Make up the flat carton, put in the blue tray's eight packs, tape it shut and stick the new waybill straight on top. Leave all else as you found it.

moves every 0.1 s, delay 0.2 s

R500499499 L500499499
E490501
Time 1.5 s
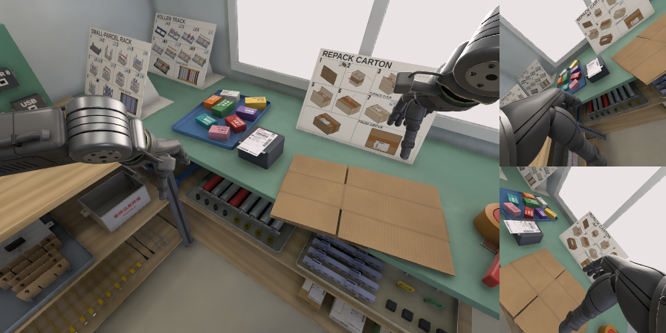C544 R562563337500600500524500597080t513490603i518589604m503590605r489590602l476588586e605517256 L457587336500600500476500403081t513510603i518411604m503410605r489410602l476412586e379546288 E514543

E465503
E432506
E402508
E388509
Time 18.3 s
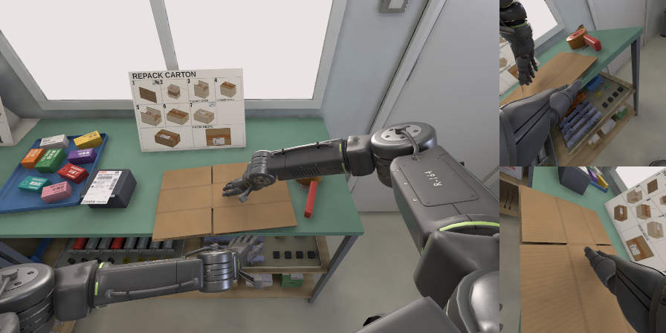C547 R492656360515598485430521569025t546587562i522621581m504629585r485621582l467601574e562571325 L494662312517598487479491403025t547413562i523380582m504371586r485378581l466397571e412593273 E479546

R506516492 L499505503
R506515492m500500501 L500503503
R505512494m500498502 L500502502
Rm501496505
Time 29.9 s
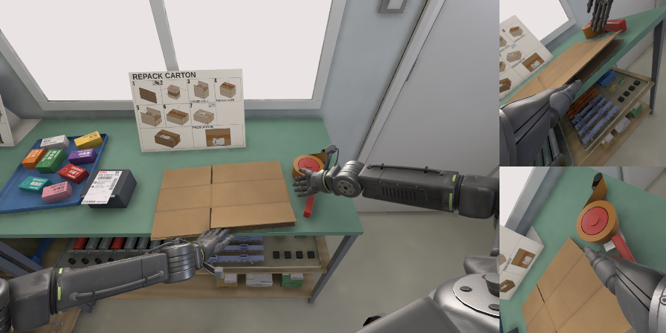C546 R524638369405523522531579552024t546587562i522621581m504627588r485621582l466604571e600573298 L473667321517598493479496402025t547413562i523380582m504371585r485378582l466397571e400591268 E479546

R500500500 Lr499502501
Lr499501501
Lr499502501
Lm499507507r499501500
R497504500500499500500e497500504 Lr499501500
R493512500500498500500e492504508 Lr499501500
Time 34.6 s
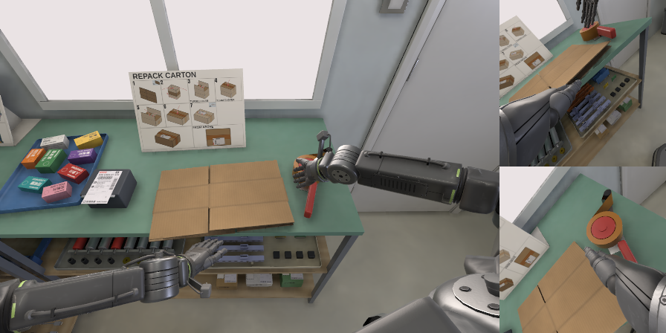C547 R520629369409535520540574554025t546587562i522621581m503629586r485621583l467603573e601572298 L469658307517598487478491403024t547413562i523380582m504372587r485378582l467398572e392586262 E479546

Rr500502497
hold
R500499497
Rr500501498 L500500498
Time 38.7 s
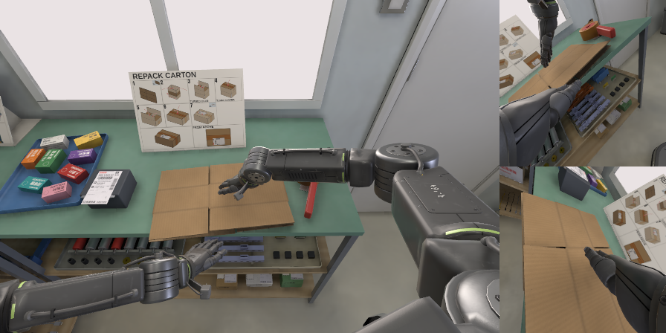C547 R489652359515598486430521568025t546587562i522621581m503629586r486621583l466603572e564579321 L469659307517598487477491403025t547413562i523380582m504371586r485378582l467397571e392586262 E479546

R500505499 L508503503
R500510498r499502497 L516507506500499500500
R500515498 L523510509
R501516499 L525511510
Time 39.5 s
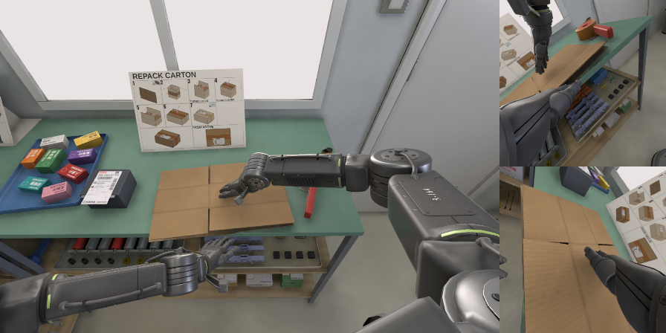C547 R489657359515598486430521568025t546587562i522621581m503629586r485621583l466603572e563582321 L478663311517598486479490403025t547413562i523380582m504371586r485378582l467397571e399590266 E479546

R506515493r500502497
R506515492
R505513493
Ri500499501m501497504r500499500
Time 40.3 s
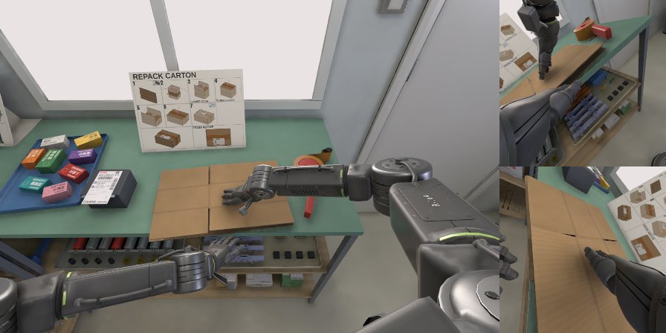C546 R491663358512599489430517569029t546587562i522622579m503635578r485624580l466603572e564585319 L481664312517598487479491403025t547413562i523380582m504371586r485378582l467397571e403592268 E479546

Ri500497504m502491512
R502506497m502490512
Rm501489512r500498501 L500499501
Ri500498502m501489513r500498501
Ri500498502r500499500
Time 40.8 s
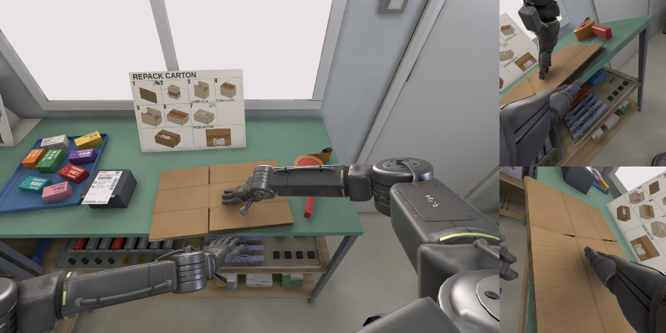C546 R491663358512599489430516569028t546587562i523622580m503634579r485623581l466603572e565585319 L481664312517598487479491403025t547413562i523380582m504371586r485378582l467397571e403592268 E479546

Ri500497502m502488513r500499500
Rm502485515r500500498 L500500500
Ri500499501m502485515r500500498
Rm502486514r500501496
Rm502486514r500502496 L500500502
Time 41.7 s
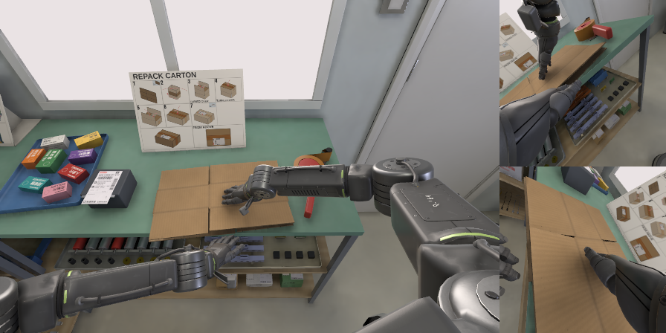C546 R491663358511599489430516569026t546587562i522620582m503633580r485624578l466603572e565585319 L481664313517598487479491403025t547413562i523380582m504371586r485378582l467397571e403592268 E479546

Ri501500498m502483517r500500502 L499493510e501494505
Ri501501497m502482518r500498503 L499489507e499492505
Ri501501496r500498502 L500485505e498491505
Ri501502496m502481519r500498502 L499485506r500499499e497490505
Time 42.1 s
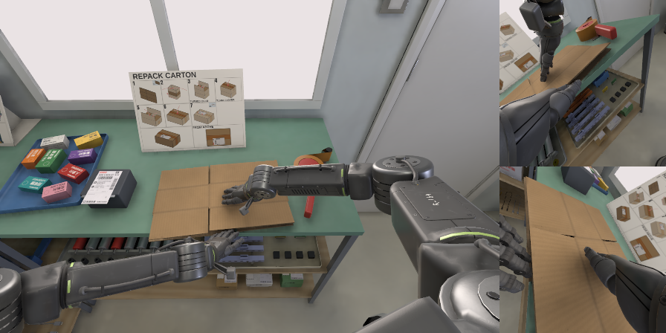C546 R491663358511599489430516569027t546587562i523621581m504633580r485623580l466603572e565584319 L480663318517598487479490403025t547413562i523380582m504372586r485378582l467397571e404589271 E479546

Ri501502495m502480519 L498486508m500498498e498490505
Ri500500499m502479520 L495490511m500497497e498491504
Ri499499502m502478521 L491497512r499499498e498494502
Ri499496506m502477521r500499502 L486504513m499497496e497496500
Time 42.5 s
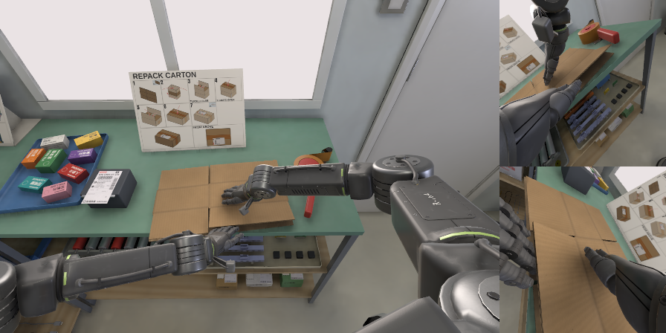C546 R491663358512599489430516569028t546587562i523622578m503633580r485623580l466603572e565584320 L480659319517598487479490403024t547413562i523380582m504374589r486380584l467397571e403587272 E479546

Ri499497505m503476522 L482509511e495498497
Ri500499502m504475522r501498503 L480511509m496496495r498496495e493499495
Rm505474522r501498502 L478512505500499500500m496494493r497495494e492500494
Rm505473523r501499501 L480512502m496494493r497495494
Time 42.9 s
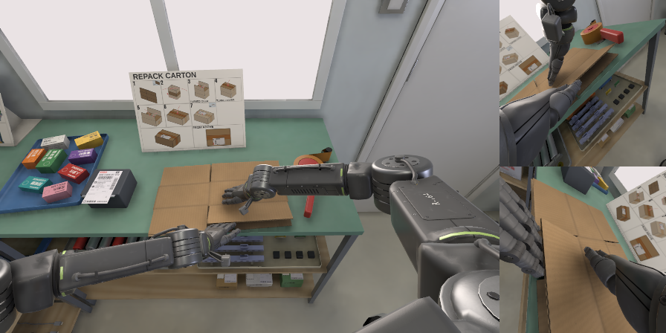C546 R491663359512599489430516570026t546587562i522621581m501632581r485623581l466603572e564584320 L476660323517598487478491403022t547413562i523380582m507376591r487381585l467397571e402586272 E479546

Rr501499501 L483512498m497494492
Rm506472523r501499502 L488512495m497495494
Rm506472523 L493512494r500500501
Rm506471523r500499501 L497512493m498496495r501502502
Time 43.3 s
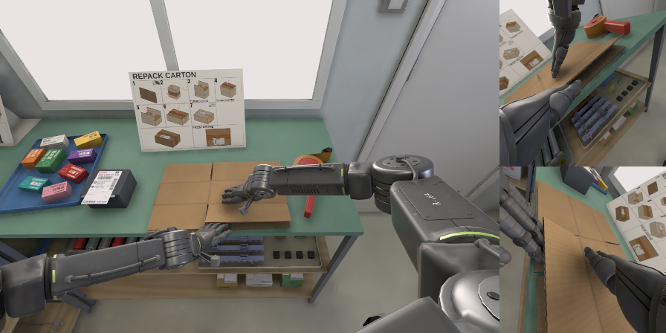C546 R491663358511599490430515570026t546587562i523621581m502631582r485622582l466603572e565584319 L471664323517598487479491403025t547413562i523380582m503371585r484376579l467397571e400587269 E479546

L500513492m499498497r501502503
Rm506471522r500499501 L500514491m500499499r501502502
L501515490m501500500
Rm507471522r500500499 L501514491m500502503r501505506
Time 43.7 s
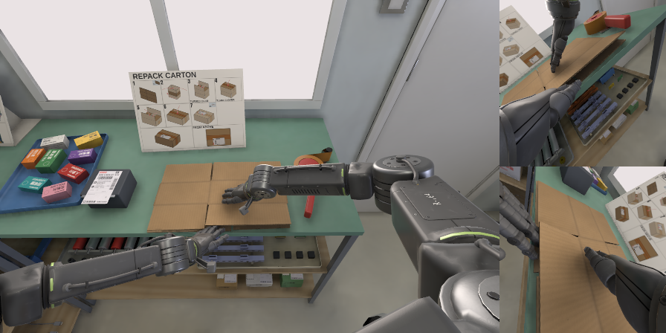C546 R491663359511599490430515570026t546587562i523621581m502631583r486621583l466603572e565584319 L470667321518598488479491403027t547413562i523380582m502366579r485375577l467397571e399589268 E479546

Rm507471522 Lm500505507r500507509
Lm500507510r500508512
Rr500501498 L501508495i499500500m500508511r500510514
Rr500501498 Lm500509513r500511515
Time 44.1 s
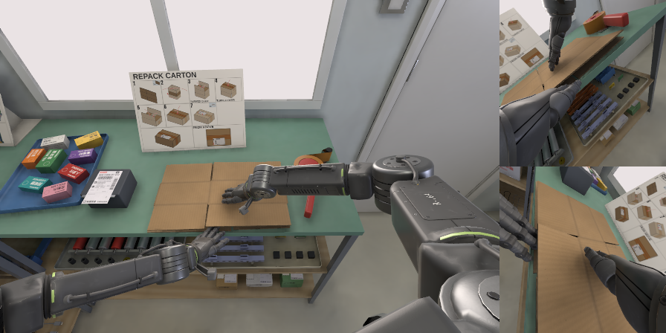C546 R491662359511599490430515570025t546587562i523621581m502630584r486620584l466603572e565584320 L470669320518598491479494402029t547413562i523380581m503363573r485371570l467397571e399592266 E479546

Rm507471522r499501497 Lm500510514
Rr499501497 L501507495495500500500m500512515r499512515
Rr499502496 L501504497498499503500m500513516r499513516
Rm507470522r499502495 L502500500501497505500m500514516r499514517
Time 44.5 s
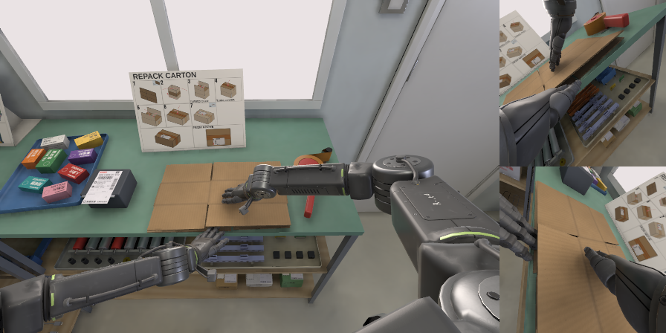C546 R491662359511599490430515570025t546587562i523621581m503630584r486620584l466603572e565584320 L470669320518598492479496402029t547413562i522380581m503364575r485371572l467397571e399592265 E479546

Rm507470522r499503494 L503498502504496507500m500514515r499515516
Rr499504493 L504497503505494507500m500513513r499515515
Rr500501500 L504500504505493507500m500514511r500514512e511507504
Rr500500502 L504502504504493506500m500507505
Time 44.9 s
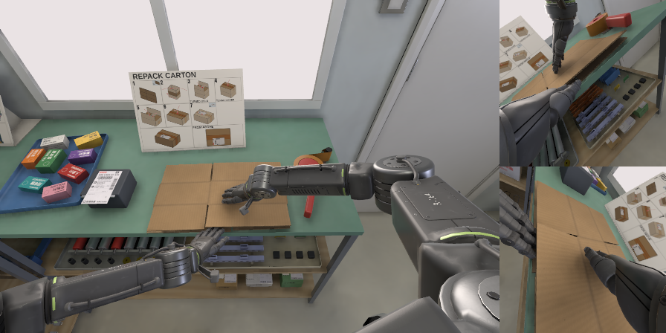C546 R491662359511599490430515570025t546587562i523621581m504630584r485622581l466603572e565584320 L470668321514599498482500402026t547413562i522380581m504370584r485378582l467397571e400593265 E479546

Rr501498504 L503503505503495504500m500504502r501510507
Rr501498503 L502503506m499502501r500507505
Rr500499500 L500503507m499499498r500505504
L499504506m499498497r500502502
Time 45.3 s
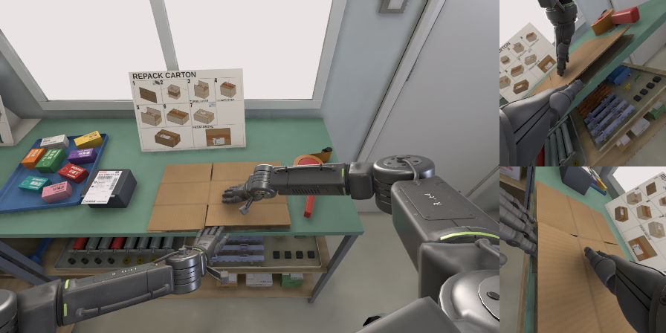C546 R491662359511599490430515570025t546587562i523621581m504630584r485624580l466603572e565584320 L471667323507600506488506401022t547413562i522380582m504378592r485387590l467397571e403596265 E479546

L499508503i501499499m499496496r500500501
Rr500501499 L500512500m498495495r500499500
L500515498m498495496r500498499
L500517496m498496497r500499499
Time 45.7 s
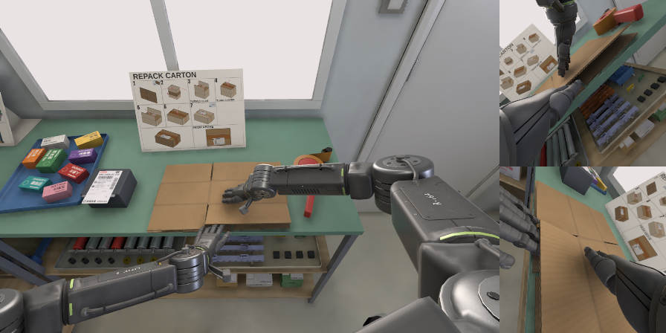C546 R491662359511599490430515570025t546587562i523621581m504630584r485621583l466603572e565584320 L471668325507600507489508401021t547413562i522380581m504379591r486388591l467397571e404596266 E479546

Rr500502498 L500519495m499497498r499500500
Rm505471522 L500520495m499499499r499501501
L500517496i499500500m499501501r499502502
L499514498494500500500m499502503r499503504
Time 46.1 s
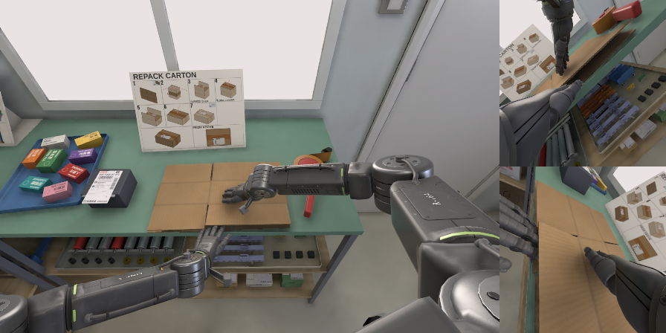C546 R491662359511599490430515570025t546587562i523621581m504630584r485622582l466603572e564584320 L471670325506599509490510401026t547413562i523379581m503370583r486379582l467397571e405599265 E479546

Lm499504506r500506507
Lm500505508
Lm500507509r500509510
Li500504505m500508510r499508510
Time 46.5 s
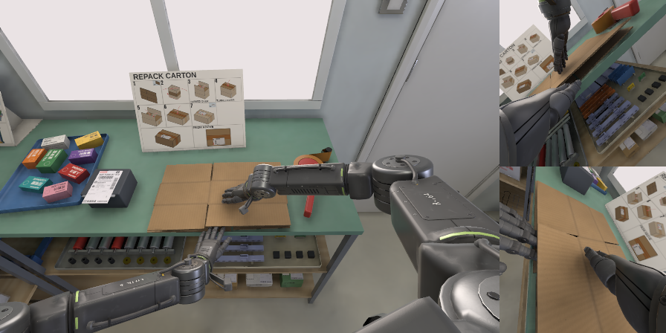C546 R491662359511599490430515570025t546587562i523621581m504630584r485622581l466603572e564584321 L471672324506599511490512401030t547413562i523376577m503365577r485373576l467397571e405601263 E479546

R500506498495500496500 Li500505506m500510512r499510511
R496500502495503496500 Li499505507m500509511r499511512
R492493505495505496500 Li499506507m500510512r499509510
R492486506495506496500 Li499506507m500511513r499509510
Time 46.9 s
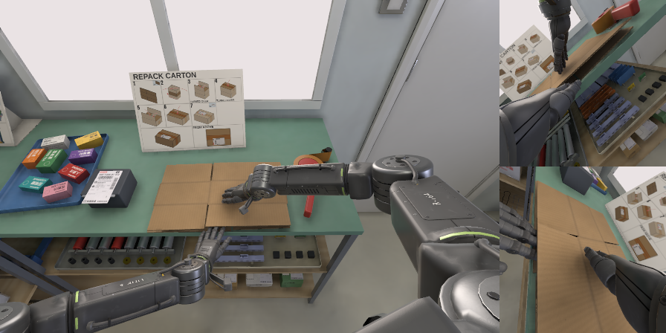C546 R490662359511599490430515570025t546587562i523621581m504630585r485622581l466603572e564584321 L471672324506599512490512401029t547413562i523377578m503366578r485374577l467397571e405601263 E479546

R495481505494507498500m504473517 Li499507508m500511513r499509511
R500477502494510502500m502479512 Li499508508m500512514r499510511
R507474500493514508500m501487505 Lm500513514r499511512
R515472498492520514500m497510495 Li499508508m500513514r499512513
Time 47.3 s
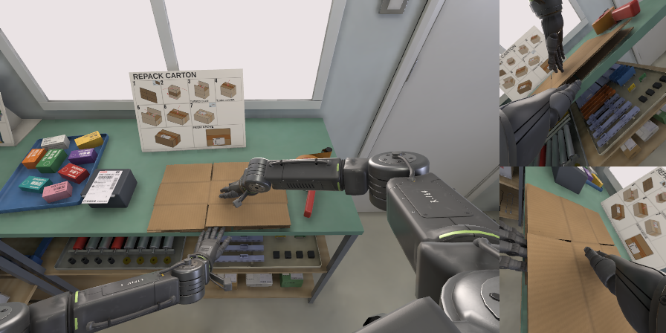C546 R488658361512598487435518574016t546587562i523621581m509612601r485622581l466603572e562583322 L471672324507599512490513401028t547413562i523377579m503367580r485375578l467397571e405601263 E479546

R522473497490526520500m495522487 Lm500514515r499513513
R527475496488531524500m495522486 Lm500514515r499513513
R530479497486535527500m497514489 Li499507508m500515515
R532482498484537528500m499508492e547492474 Li499508508m501516516r499513513
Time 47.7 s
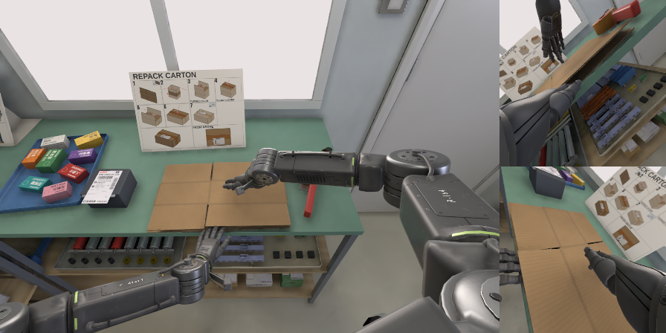C546 R491650360496598478448516584016t546587562i523620581m507611601r485622581l466603572e570581320 L471672324506599513490513401027t547413562i523379580m503368581r485376580l467397571e405601263 E479546

R533485501482537529500m499507493 Lm501517517r500514513
R533488503481537528500 Li499507507m501518517
R533491506480537527500
R532495509479537526500 Lm501518516
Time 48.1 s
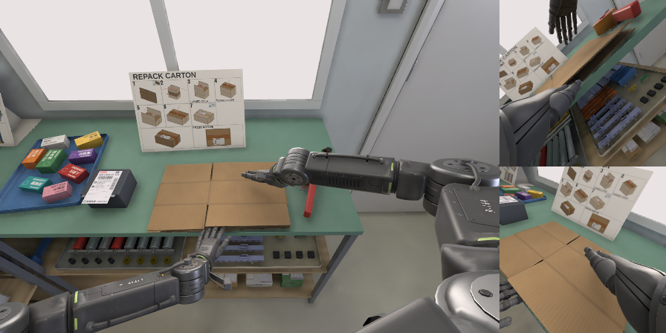C546 R499643359458587473478519596023t546587562i523620581m504626588r485622581l466603572e585579312 L471672325506599513490514401026t547413562i523380582m503369583r485378581l467397571e405601263 E479546

R531497511478538526500
R530499513478538526500 Li499505506m501518516
R529500513478538525500 Li499505505m501519517
R527500514478538525500
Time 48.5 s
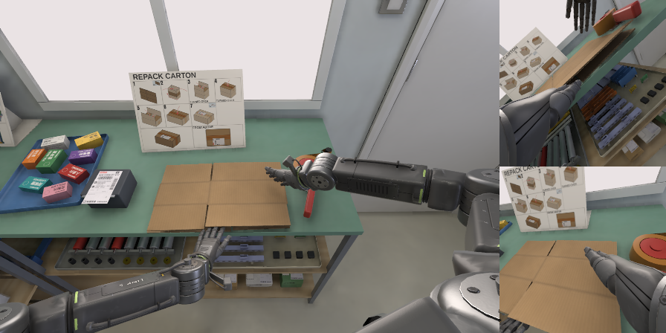C546 R509640361425564480509539592025t546587562i523620581m503629585r485622581l466603572e594577304 L471672325506599513490514401025t547413562i523381582m503370584r485378582l467397571e405601263 E479546

R526500514478538524500 Li499506506
R524501514479538525500 Li499505505m501520517
R520501512483532521500 Li499504504
R512501508489521514500 Lm501521518
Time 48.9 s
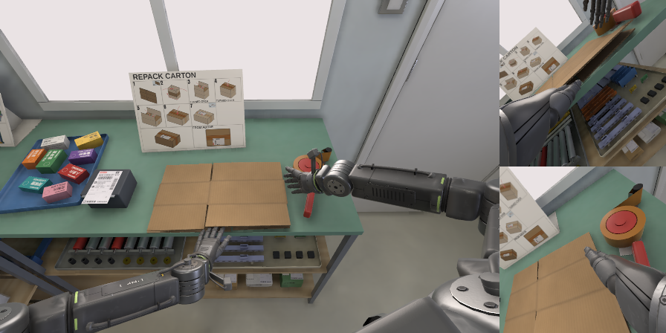C546 R517639366407538504529564571025t546587562i523620581m503629585r485622581l466603572e598577299 L471672325506599513490514401025t547413562i523381583m503370584r485378582l467397571e405601263 E479546

hold
hold
Lm502522518
Li499503503
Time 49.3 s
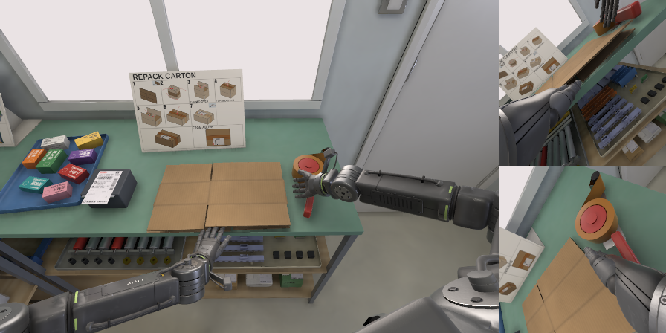C546 R522639370406522526533579551025t546587562i523620581m503629585r485622581l466603572e600579296 L471671325506599513490514401025t547413562i522381582m503370584r485378582l467397571e404601263 E479546

R498501499
R496507495500501500500
R492515491500502500500 Lm502523518
R490520489 Li499502503m502523519
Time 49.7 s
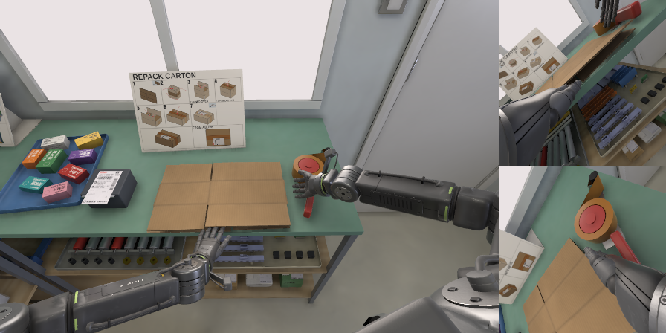C546 R522639369406522526533579551025t546587562i523620581m503629585r485622581l466603572e600579296 L471671325506599513490514402025t547413562i522381582m504370584r485379582l467397571e405601263 E479546

R490521490500502499500e494518495
R490517493 Li499502502
R490513496 Li498505504m501524519
R488507499
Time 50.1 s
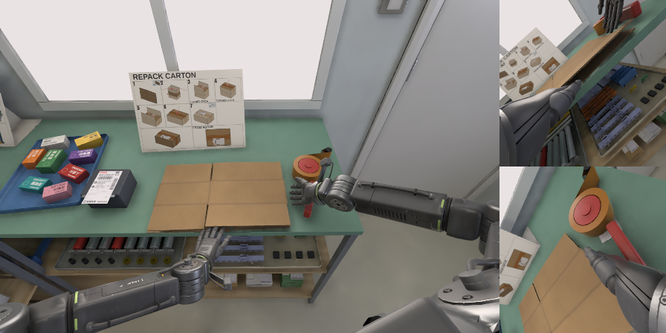C546 R520644366407522528534579551025t546587562i523620581m503629585r485622581l466603572e599583294 L471672325506599513490514401025t547413562i522380582m504370584r485378582l467397571e405601263 E479546

R487504500r497500500 Li499502502m502525520
R486503501r497500500 Li499502502m502525520r500512511
R487502501r495499500
R489501500r494499500 Li499502502
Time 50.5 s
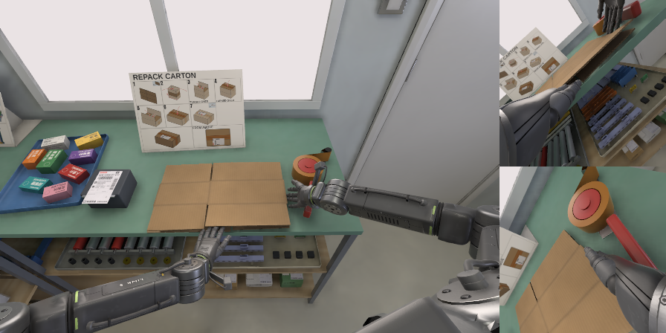C546 R517646366407524529536579551025t546587562i523620581m503629585r490623581l466603572e597587294 L471672325506599513490514401025t547413562i522380582m503370584r485379582l467397571e405601263 E479546

R490500500 Lm502526520
R491498500m500497503r493498502e498506498
R491495500499500502500r492497502e498506498 Li500502502
R491493499499499501500m500496505r492497502 Lm502526521
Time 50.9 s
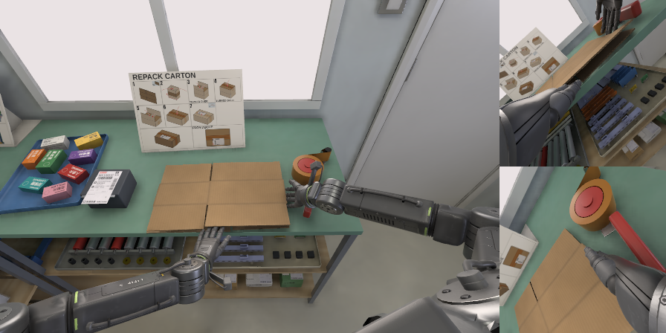C546 R515646366408525529537578550026t546587562i523620581m503631583r490624579l467604571e595588294 L470671325506599513490514401025t547413562i522380582m503370584r485379582l467397571e404601263 E479546

R490490499m500497504r492496502 Lm502527521
R490488499500499500500m501497504r492495503
R489485500500500499500m501495506r494496502l500498502 Lm503527521r501511510
R488482500500500498500r497493505l500497503
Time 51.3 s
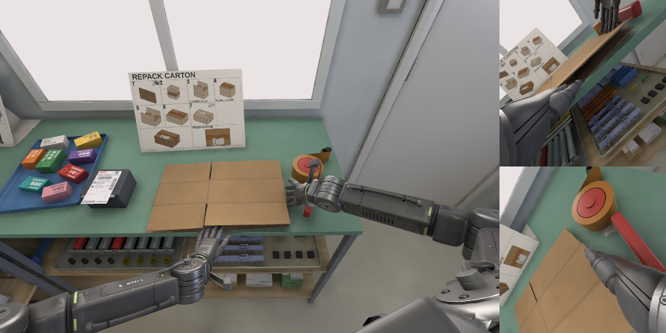C546 R514644366408526529538578550026t546587562i523620581m504632581r484625577l467605570e595589294 L470671325506599514490514401025t547413562i522381582m503370584r485379582l467397571e404601263 E479546

R487479500499500497500m500494507r497495505l500497504 Li500501502
R485476500499499497500m499493508r498495506l499497503
R483474500499499496500m499493508l499497504 Li500500501m502528521
R481472500500499495500m499493508r499495506
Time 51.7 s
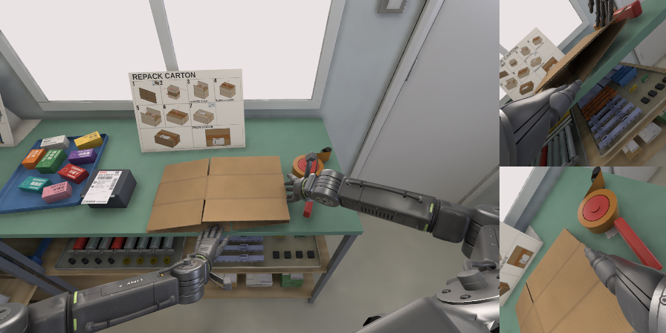C546 R512638366410531530542576550026t546587562i523620581m505632582r480623578l467605570e595588294 L470671325506599514490514401025t547413562i522380582m504370585r485379582l467397571e404601263 E479546

R480473500500499495500m499492509r500495506l500497504 Li500501501
R483480500m498492509r501495506l499498502 Li500503503
R488488500m498492509r502496506l500498502 Lr500510510
Rm498492509r503496505l499499501 Li500501501m502529521
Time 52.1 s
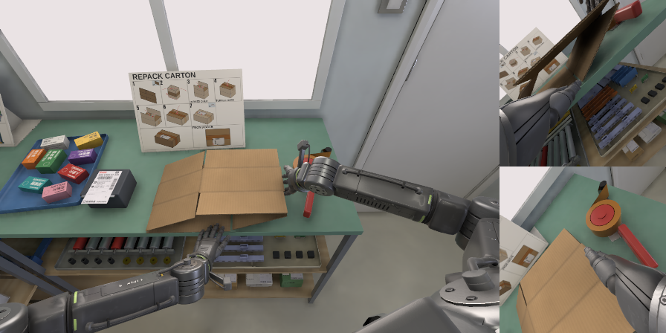C546 R508630366412538530548572550025t546587562i523620581m505630584r479622580l467603572e594587297 L470671325506599513490514401025t547413562i522380582m504370584r485379582l467397571e404601263 E479546

Rr503498503l500498502 Li500500499
Rm498492509r504497504 Li500499499
Rm497493508r505497504
R491497499501494500500m497492508r505497504l500499501
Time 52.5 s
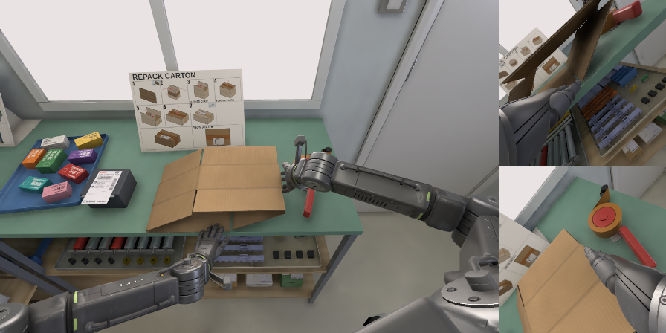C546 R507628366413539530549571550025t546587562i523620581m505630585r481621581l467602573e593587299 L470671325506599514490514401025t547413562i522380582m504370585r485379582l467397571e404601263 E479546

R486490497505485495500m497490510r506496505l499499500
R482484495508477490500m497489510l499500500 Lr500510509
R480481493510472488500m498492507r504497503l499500499
R482482492512470486500m500496503r499502498l500502498
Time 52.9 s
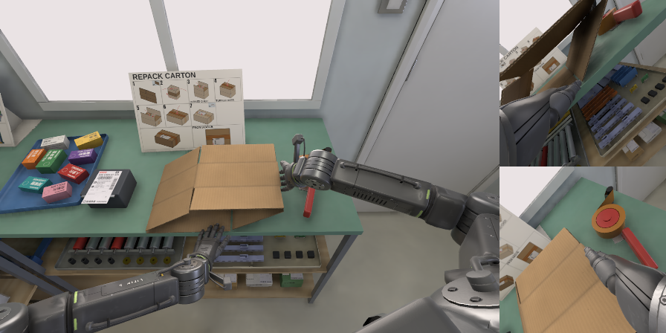C546 R505627365412542524548568555024t546587562i523620581m502627588r486619585l467601574e593586299 L470671325506599513490514401026t547413562i523379581m504370585r485378582l467397571e404601263 E479546

R484486490512469486500m501498501r497504496
R486490489513469486500m502497502r497504496
R487494488513469486500m502499501
R488495488513469486500m503501500e497489509
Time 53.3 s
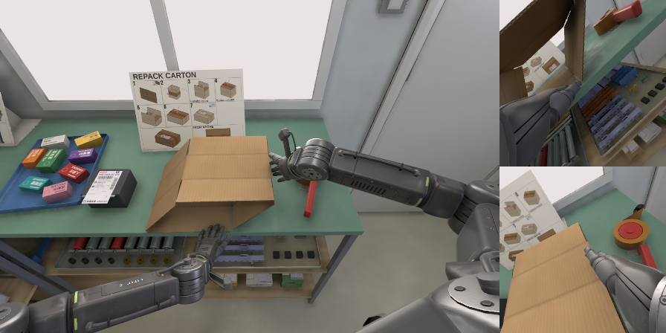C546 R500622361417555500534552579021t546587562i523620581m500622592r486621583l466603571e592582303 L471671325506599514490514401026t547413562i523379581m504370585r486379582l467397571e405601263 E479546

R489497489513469486500m503502499 Lr499509509
R490498491513469486500m504502499
R491500493513469487500m504501499
R491501494513469487500m505502498
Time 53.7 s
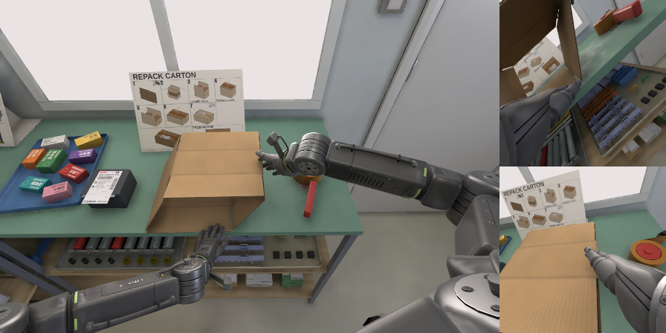C546 R497621357427567485515537591022t546587562i523621581m500624590r485622582l466603571e592580305 L471671325506599513490514401026t547413562i523379581m504370584r486379582l467397571e405601263 E479546

R491503496513469487500m506503497 Lm501529521
R491504498513469487500m506503497
R491504500513468487500i499499502m506503497
R492505502512468487500i497498503m506503496
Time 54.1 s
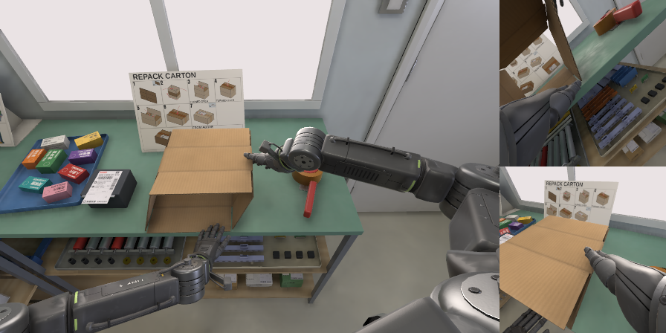C546 R495622355448581473484522596025t546587562i524622579m502627588r485622582l466603571e588578309 L471671325506599513490514401026t547413562i522379581m504370584r485378582l467397571e405601263 E479546

R492506504512468487500
R492507506512469487500m506503497
R491508507512469487500i495495506
R491508509511469486500i494494508
